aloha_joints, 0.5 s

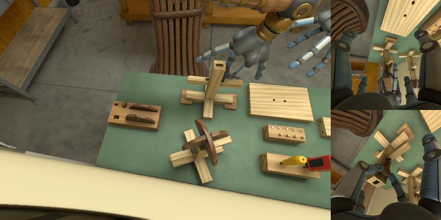R joints -8 87 -100 75 91 -97 94, 587 184 270, -6 -30 -95, 99 -17 -1, 24, tips 0 -21 178, 126 0 172, 0 22 179, -126 0 171. L joints 94 61 -86 109 -84 89 69, 530 442 268, 10 -57 -82, 60 69 -41, 195, tips 0 110 179, 110 0 178, 0 -110 178, -109 0 179. Torso joints 468. Base. Camera 990 -24 802, -41 -7 -91, 1 100 -8
[1.648, 1.062, -1.495, 1.903, -1.471, 1.558, 1.199, 1.00, 0.000, 0.110, 0.179, 0.110, 0.000, 0.178, 0.000, -0.110, 0.178, -0.109, 0.000, 0.179, -0.147, 1.519, -1.741, 1.314, 1.592, -1.698, 1.632, 0.12, 0.000, -0.021, 0.178, 0.126, 0.000, 0.172, 0.000, 0.022, 0.179, -0.126, 0.000, 0.171, 0.468, 0.000, 0.000, 0.000]

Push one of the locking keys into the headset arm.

[1.648, 1.062, -1.495, 1.903, -1.471, 1.558, 1.199, 1.00, 0.000, 0.110, 0.179, 0.110, 0.000, 0.179, 0.000, -0.110, 0.179, -0.109, 0.000, 0.179, -0.147, 1.504, -1.749, 1.309, 1.578, -1.689, 1.621, 0.05, 0.000, -0.018, 0.176, 0.127, 0.000, 0.171, 0.000, 0.017, 0.176, -0.126, 0.000, 0.171, 0.468, 0.000, 0.000, 0.000]
